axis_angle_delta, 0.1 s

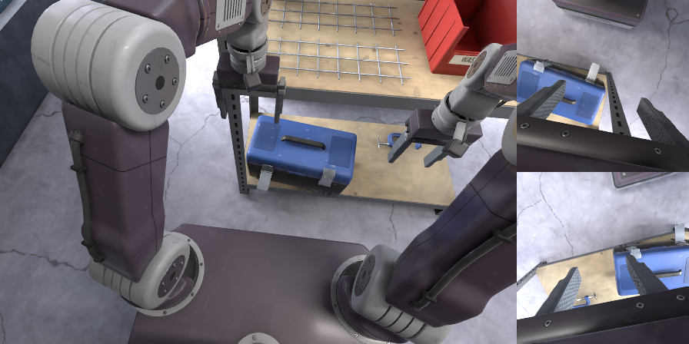R 366 -300 609, 5 0 -100, 3 100 0, 70. L 411 73 658, 0 0 -100, 0 100 0, 110. Camera 4 7 1152, 47 6 -88, 12 -99 0

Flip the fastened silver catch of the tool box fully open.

right position: 1.4 1.9 -4.2; rotation: 0.11 -0.86 -0.50 4.0; gripper: 6.4
left position: 0.7 0.0 0.0; rotation: -0.35 -0.91 0.20 0.1
